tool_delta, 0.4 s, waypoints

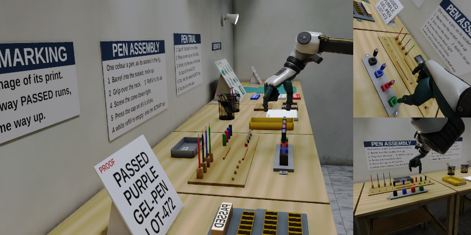R 333 234 1245, -4 100 0, -97 -4 -22, 45, tips 15 6 124, 15 87 125, 6 44 74, -10 40 66, -21 39 60. Base. Camera 394, -1 20 98, 100 5 0

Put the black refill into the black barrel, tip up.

R536592496500500503473t500519500i500479500m500500500r500500500l500500500 B500500500
